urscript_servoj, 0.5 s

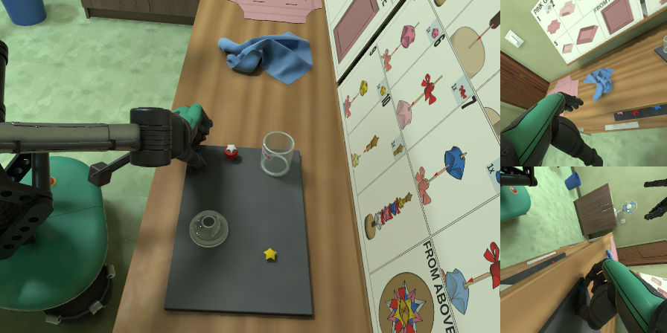R joints 43 75 -67 90 132 -36 -122, 475 -339 10, 50 1 -87, 1 100 2, 4, tips 17 33 106, 18 60 108, 7 44 67, -9 40 59, -21 40 54. L joints 36 3 -43 120 -2 -114 42, 430 -7 208, 0 0 -100, -100 0 0, 96, tips 15 12 123, 21 -106 124, 4 -106 125, -13 -107 122, -28 -104 102. Torso joints 278. Camera 369 -799 538, 26 59 -76, 94 -33 6
servoj([0.7427, 1.3100, -1.1710, 1.5705, 2.2954, -0.6296, -2.1369]) # right
rq_move(245) # right
set_thumb([0.017, 0.033, 0.106]) # right
set_index([0.018, 0.060, 0.108]) # right
set_middle([0.007, 0.044, 0.067]) # right
set_ring([-0.009, 0.040, 0.059]) # right
set_little([-0.021, 0.040, 0.054]) # right
servoj([0.6295, 0.0498, -0.7426, 2.1023, -0.0385, -1.9901, 0.7275]) # left
rq_move(0) # left
set_thumb([0.015, 0.012, 0.123]) # left
set_index([0.021, -0.106, 0.124]) # left
set_middle([0.004, -0.106, 0.125]) # left
set_ring([-0.013, -0.107, 0.122]) # left
set_little([-0.028, -0.104, 0.102]) # left
set_torso([0.278])

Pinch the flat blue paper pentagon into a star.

servoj([0.7297, 1.3417, -1.1861, 1.6207, 2.2728, -0.5204, -2.0444]) # right
rq_move(255) # right
set_thumb([0.018, 0.038, 0.104]) # right
set_index([0.020, 0.053, 0.104]) # right
set_middle([0.007, 0.044, 0.063]) # right
set_ring([-0.010, 0.043, 0.056]) # right
set_little([-0.021, 0.041, 0.051]) # right
servoj([0.6306, 0.0486, -0.7435, 2.1008, -0.0391, -1.9907, 0.7278]) # left
